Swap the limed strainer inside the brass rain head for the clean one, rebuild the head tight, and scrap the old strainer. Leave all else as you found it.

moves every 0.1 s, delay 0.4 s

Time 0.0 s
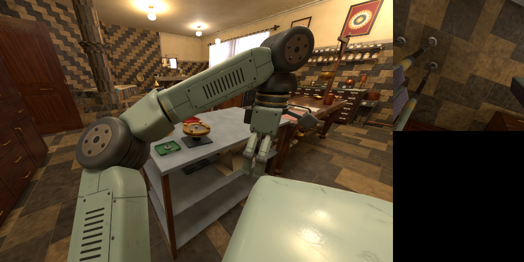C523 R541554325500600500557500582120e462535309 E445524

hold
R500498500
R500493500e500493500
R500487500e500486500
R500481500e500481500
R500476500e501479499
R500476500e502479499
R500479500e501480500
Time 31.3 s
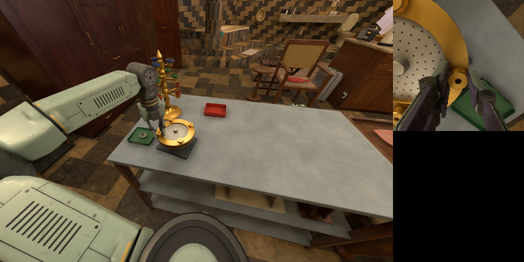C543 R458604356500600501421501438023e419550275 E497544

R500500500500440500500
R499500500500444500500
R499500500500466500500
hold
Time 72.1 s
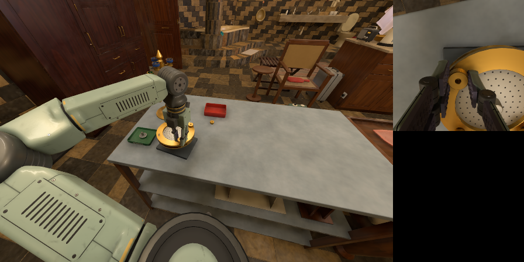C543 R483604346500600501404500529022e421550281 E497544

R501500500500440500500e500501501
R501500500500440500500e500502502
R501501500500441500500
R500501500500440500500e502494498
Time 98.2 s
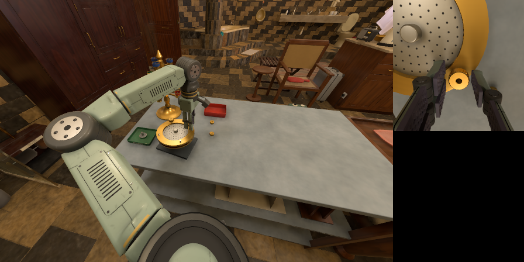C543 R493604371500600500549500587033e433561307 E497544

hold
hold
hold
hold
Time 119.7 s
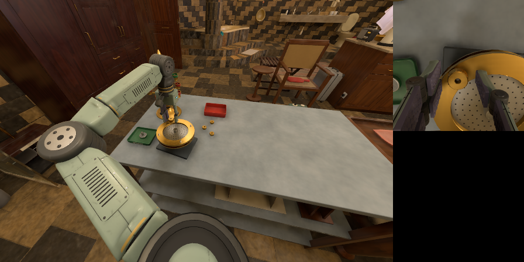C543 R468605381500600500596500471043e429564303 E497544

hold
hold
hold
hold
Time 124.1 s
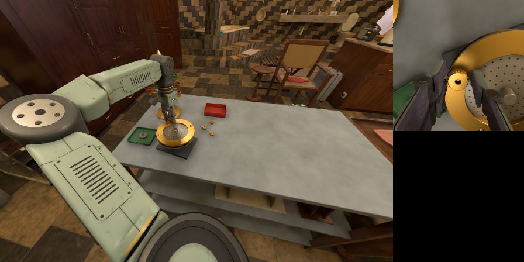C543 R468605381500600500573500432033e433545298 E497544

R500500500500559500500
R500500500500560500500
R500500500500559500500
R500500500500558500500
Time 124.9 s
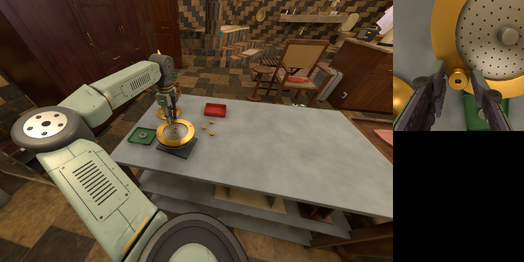C543 R468605381500600500457500410033e430553300 E497544

R500500500500560500500
R500500500500560500500
R500500501500560500500e500498499
R500500500500558500500
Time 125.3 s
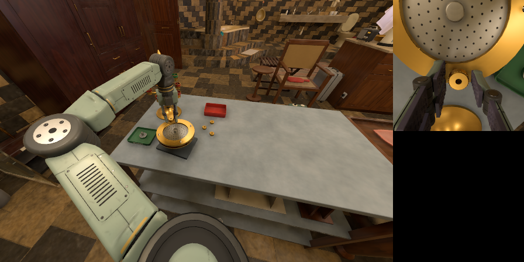C543 R468604381500600500403500477033e429558301 E497544

R500499500500558500500
R500500500500560500500e500504502
R499501500500559500500e501493499
R500500500500559500500
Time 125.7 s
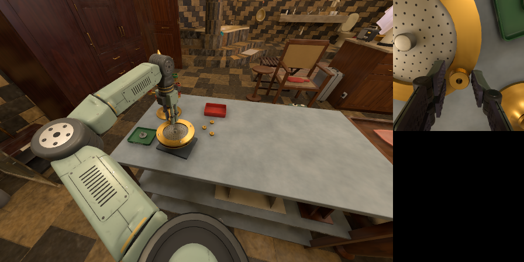C543 R468605381500600500422500562033e429561302 E497544

R500500500500559500500
R500500500500559500500e500505502
R500500500500555500467e501493498
R500500500500535500500
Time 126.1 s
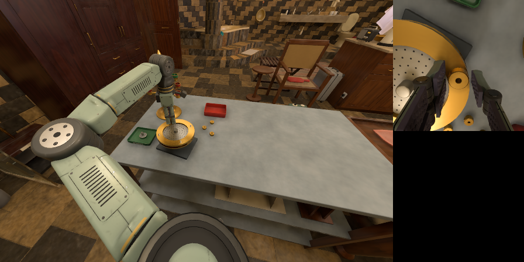C543 R468605381500600500499500600033e429561302 E497544

R500500500
hold
R500500500500500500500
hold
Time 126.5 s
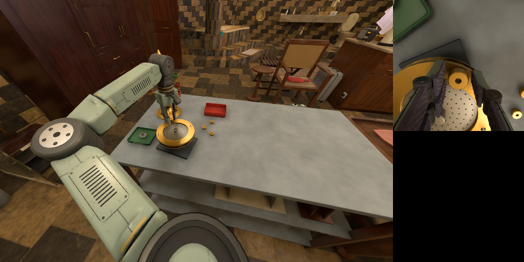C543 R468604381500600500577500564032e429560302 E497544

hold
hold
R500500500500496500500
R500500500500475500500
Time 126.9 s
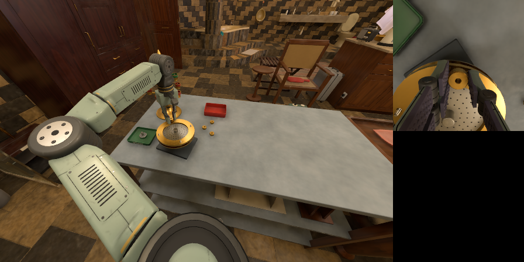C543 R468604381500600500583500556023e429560302 E497544

R500500500500453500500
R500500500500443500500
R500500499500442500500
R500500499500440500500
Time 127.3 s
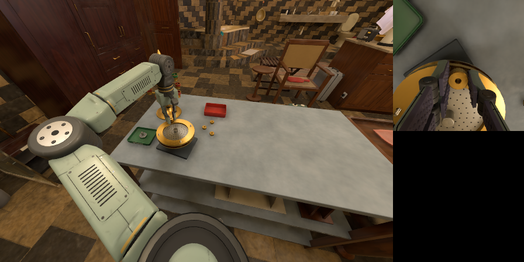C543 R468604381500600500581500558023e429560302 E497544

R500500499500441500500
R500500499500441500500e504484497
R500500499500442500500
R500500499500441500500e501498500
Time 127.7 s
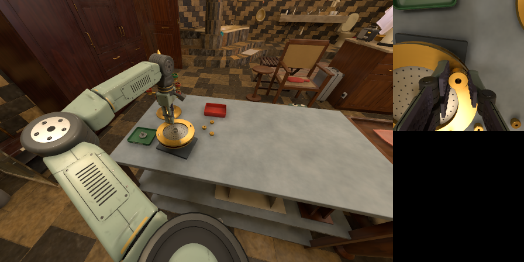C543 R468604381500600500516500599023e430556300 E497544

R500500499500441500500
R501500499500440500500e500500500
R501500499500441500500e499503501
R501500499500441500500
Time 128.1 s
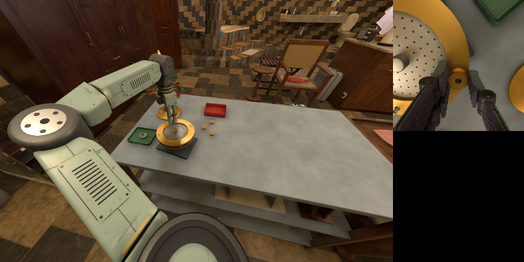C543 R468605381500600500432500574023e431550299 E497544

R501500500500441500500e500501501
R501500500500440500500
R501500500500441500500e500499499
R501500500500441500500e499504501
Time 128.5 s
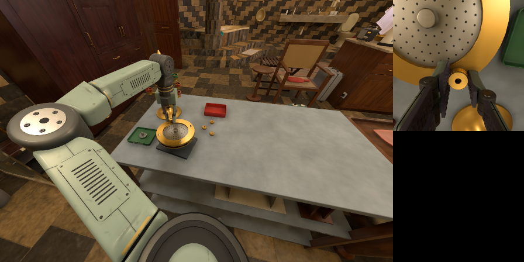C543 R468604381500600500400500493023e431550299 E497544

R501500500500440500500
R501500500500442500500e499503500
R500500500500441500500
R500500500500441500500e501495498
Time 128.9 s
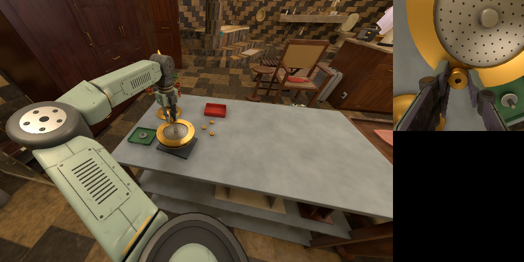C543 R468605381500600500442500418023e431550299 E497544

R500501500500445500500
R500501500500466500500
R500501500500489500500
hold
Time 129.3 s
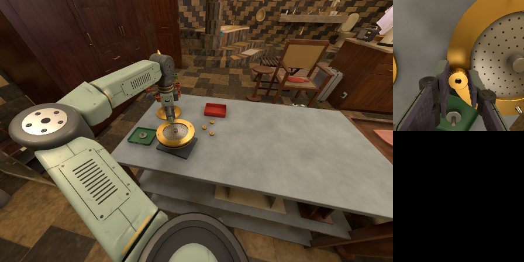C543 R468604381500600500529500404023e431550299 E497544

hold
R500501500500500500510
hold
hold
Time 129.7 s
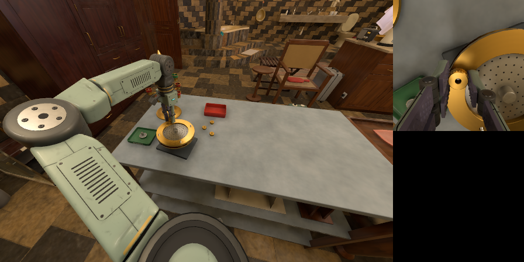C543 R468605381500600500573500432023e432547299 E497544

hold
R500499500501505500500
R500499500500525500500
R500499500500547500500
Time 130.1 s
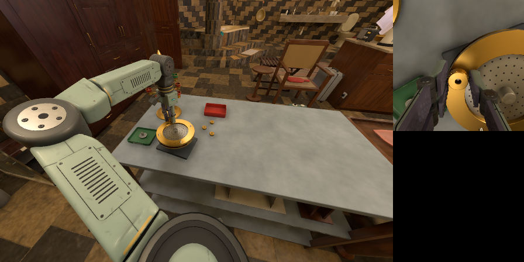C543 R468605381500600499573500432030e432548299 E497544

R500500500500557500500
R500500500500558500500
R500500500500558500500
R500500500500558500500
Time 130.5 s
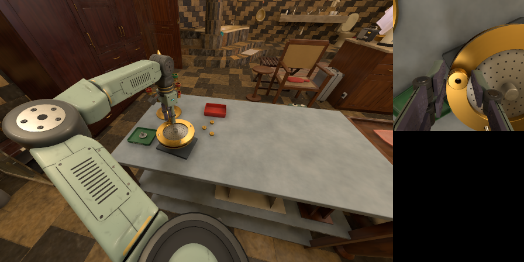C543 R468605381500600500561500421033e432548299 E497544

R500500500500559500500
R500500500500559500500
R500500500500559500500e498514504
R500500500500558500500
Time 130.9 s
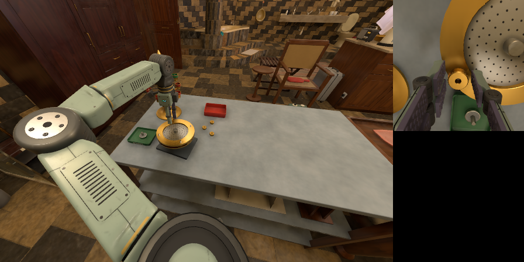C543 R468604381500600500478500403033e430554300 E497544

R500501500500558500500
R501500500500560500500
R500500500500559500500e501495499
R500500500500560500500
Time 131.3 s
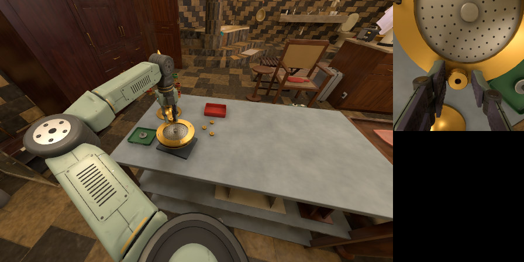C543 R468604381500600500410500457033e429559301 E497544

R499500500500560500500
R500500500500559500500e500499500
R500500500500559500500e500495498
R500500500500560500500
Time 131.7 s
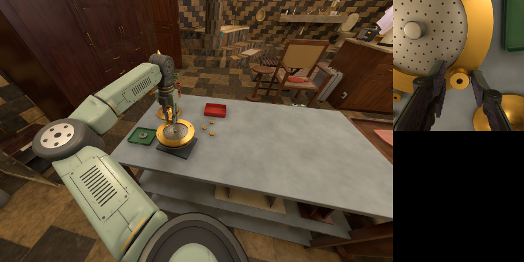C543 R469604381500600500409500542033e429561302 E497544

R500501500500559500500
R500500500500559500500e500498499
R500500500500559500500e501493498
R500499500500554500467
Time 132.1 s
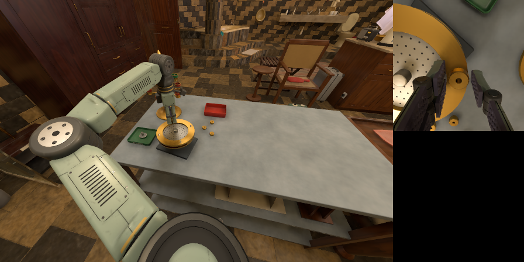C543 R468604381500600500477500597033e429560302 E497544

R500500500500534500500
R500500500500513500500
hold
hold
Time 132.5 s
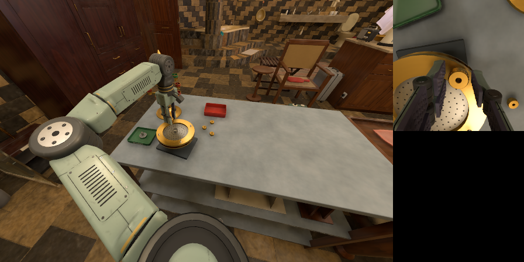C543 R468604381500600500562500579033e429560302 E497544

hold
hold
hold
R500500500500496500500
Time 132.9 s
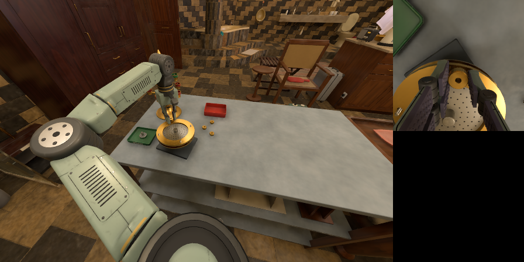C543 R468604381500600500583500556023e429561302 E497544

R500500500500475500500
R500500500500453500500
R500500500500443500500
R500500500500441500500
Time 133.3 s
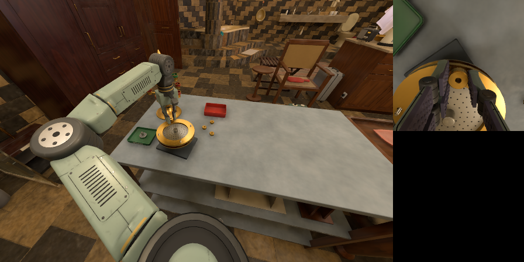C543 R468604381500600500583500556023e429561302 E497544

R500500500500441500500
R500500500500441500500
R500500499500440500500
R500500499500441500500
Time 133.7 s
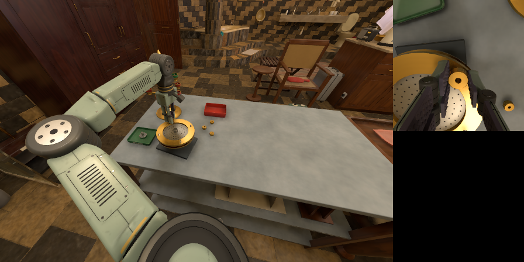C543 R468604381500600500537500593023e429558301 E497544

R500500499500442500500
R500500499500441500500e501493498
R500501499500441500500e500498499
R500501499500440500500
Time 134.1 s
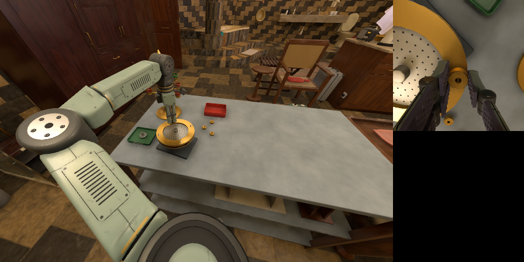C543 R468604381500600500450500586023e430553300 E497544

R501501499500440500500e499502500
R501501499500442500500
R501501499500441500500e500501501
R501501499500440500500e499504501
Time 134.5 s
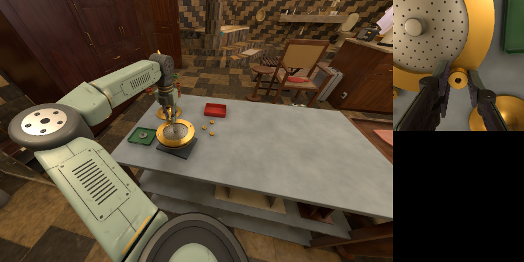C543 R468604382500600500401500516023e431550299 E497544

R501501499500441500500
R501501500500442500500e500502501
R501501500500440500500
R501501500500440499500e502495500
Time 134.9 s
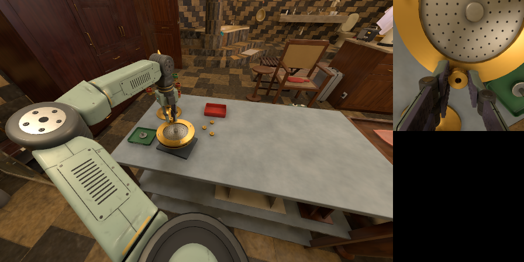C543 R468604381500600501426500433023e431550299 E497544

R501501500500440499500
R501501500500445500500
R501501500500466500500
hold
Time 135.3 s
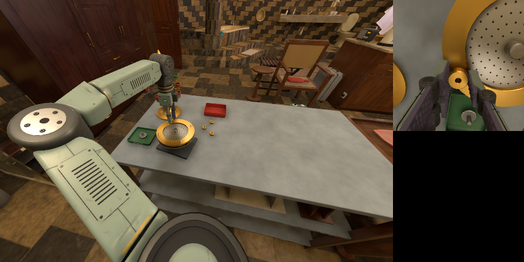C543 R468604381499600500506500400023e431550299 E497544

hold
hold
R500501500500500500510
hold
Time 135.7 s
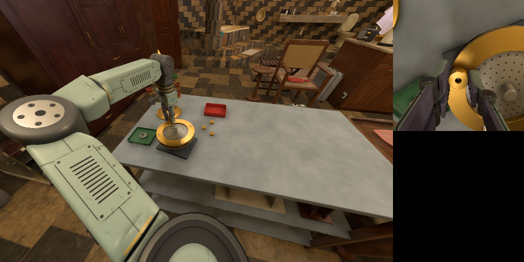C543 R468604381500600500572500431023e433545298 E497544

hold
hold
hold
hold
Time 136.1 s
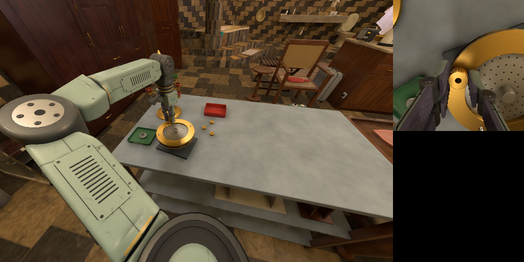C543 R468604381500600500574500432024e433545298 E497544

R500500500500514500500
R500499500500538500500
R500499500500553500500
R500500500499558500500
R500500500499560500500
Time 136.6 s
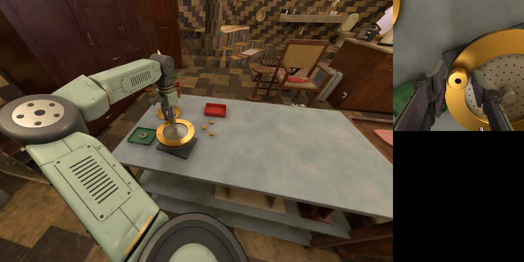C543 R468604381500600500573500432033e433545298 E497544

R500500501500559500500
R500500500500559500500
R501500500500559500500e497515504
R500501500500560500500
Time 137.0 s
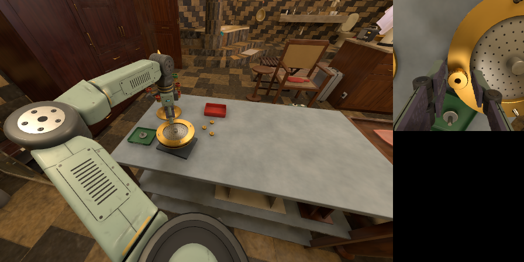C543 R468604381500600500512500401033e431550299 E497544

R500501500500560500500
R500500500500558500500
R500500500500558500500
R500500500500559500500
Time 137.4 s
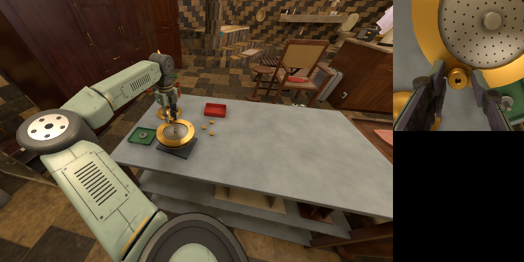C543 R468604381500600500430500428033e430555301 E497544

R501500500500560500500e500498499
R500500500500560500500
R499500500500559500500
R500500500500558500500
